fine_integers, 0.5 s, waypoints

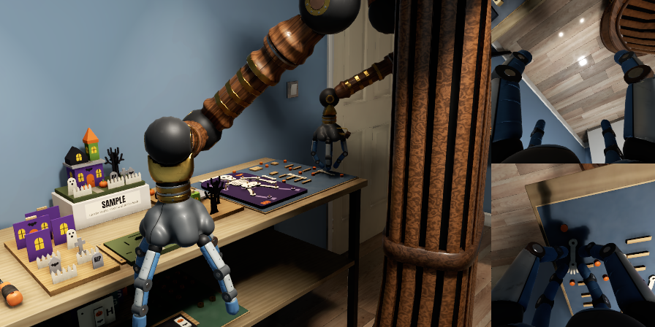R 400 -556 54, 0 0 -100, 95 31 0, 35, tips 0 -27 179, 27 0 179, 0 27 179, -27 0 179. L 217 618 127, 0 0 -100, 0 -100 0, 195, tips 0 110 179, 110 0 179, 0 -110 179, -110 0 179. Base. Camera -286 1164 559, 52 -81 -26, -85 -53 -4
40003,-55578,5367,-18371,-25440,-18,3509,0,-2726,17864,2713,-9,17894,-9,2743,17887,-2742,-2,17862,21692,61760,12735,-31415,8,40,19540,0,10974,17884,10974,0,17884,4,-10978,17882,-10978,3,17882,0,0,0

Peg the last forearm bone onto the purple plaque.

39905,-55591,2635,-18368,-25440,-24,3507,0,-2739,17867,2751,-9,17910,-9,2740,17893,-2703,-2,17879,21707,61749,12733,-31416,8,35,19540,0,10974,17884,10974,0,17884,4,-10978,17882,-10978,3,17882,-3,-5,1
